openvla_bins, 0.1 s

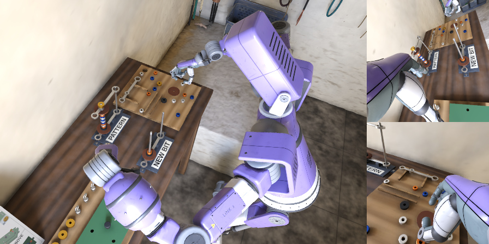R -15 -188 1493, -26 83 50, -92 -36 13, 17, tips 17 25 106, 17 69 107, 6 44 75, -10 40 66. L -223 147 983, -13 61 78, 14 79 -59, 96, tips 15 12 123, 21 -106 124, 4 -106 125, -13 -107 122. Base. Camera 1156, 13 -61 -78

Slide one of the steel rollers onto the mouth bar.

131 124 145 128 128 128 44 128 128 128 128 128 128 128 128 128 128 128 128 128 128 128 128 128 128 255 128 128 128 128 128 128 128 128 128 128 128 128 128 128 128
